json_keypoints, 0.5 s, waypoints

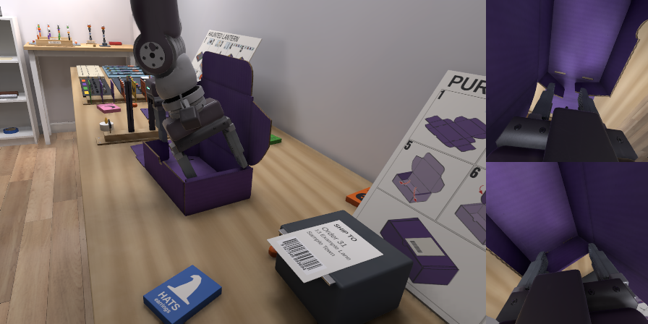R 475 -99 62, 40 -15 -90, 91 -2 41, 81. L 453 106 69, 7 1 -100, -99 -12 -8, 48. Base. Camera 267 -589 318, 42 81 -40, 90 -44 6
{"right": {"points": [427.3, -81.1, 170.3, 428.9, -98.6, 41.3, 521.4, -100.3, 82.3]}, "left": {"points": [443.6, 105.1, 189.1, 419.1, 101.8, 66.9, 486.0, 110.0, 72.0]}, "base": [0.0, 0.0, 0.000]}

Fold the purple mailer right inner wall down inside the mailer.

{"right": {"points": [422.1, -86.6, 150.1, 422.3, -104.3, 21.2, 514.9, -105.9, 60.9]}, "left": {"points": [442.6, 106.3, 181.5, 415.7, 102.8, 59.7, 483.4, 111.4, 63.7]}, "base": [-0.1, 0.0, 0.000]}
